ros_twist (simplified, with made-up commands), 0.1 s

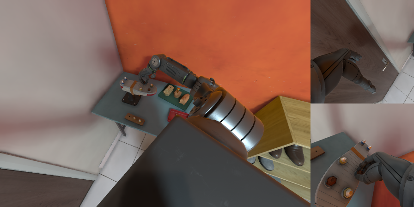R 533 -453 960, -1 0 -100, 93 36 -1, 9, tips 14 27 104, 20 48 105, 4 49 104, -8 34 50, -18 33 45. L 367 434 1552, 0 0 -100, -100 0 0, 81, tips 13 10 103, 18 -89 104, 3 -89 105, -11 -90 102, -24 -88 86. Base. Head -50 54. Camera 99 -56 1523, 38 -44 -81, -76 -65 0

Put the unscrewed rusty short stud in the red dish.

right_twist: {linear: {x: 0.006, y: 0.004, z: 0.011}, angular: {x: 0.02, y: -0.01, z: 0.66}}
right_gripper: {position: 0.000}
right_thumb: {thumb_x: 0.000, thumb_y: 0.000, thumb_z: 0.000}
right_index: {index_x: 0.000, index_y: 0.000, index_z: 0.000}
right_middle: {middle_x: 0.000, middle_y: 0.000, middle_z: 0.000}
right_ring: {ring_x: 0.000, ring_y: 0.000, ring_z: 0.000}
right_little: {little_x: 0.000, little_y: 0.000, little_z: 0.000}
left_twist: {linear: {x: 0.000, y: 0.000, z: 0.000}, angular: {x: 0.00, y: 0.00, z: 0.00}}
left_gripper: {position: 0.081}
left_thumb: {thumb_x: 0.000, thumb_y: 0.000, thumb_z: 0.000}
left_index: {index_x: 0.000, index_y: 0.000, index_z: 0.000}
left_middle: {middle_x: 0.000, middle_y: 0.000, middle_z: 0.000}
left_ring: {ring_x: 0.000, ring_y: 0.000, ring_z: 0.000}
left_little: {little_x: 0.000, little_y: 0.000, little_z: 0.000}
cmd_vel: {linear: {x: 0.000, y: 0.000}, angular: {z: 0.00}}
head: {pan: 0.00, tilt: 0.00}
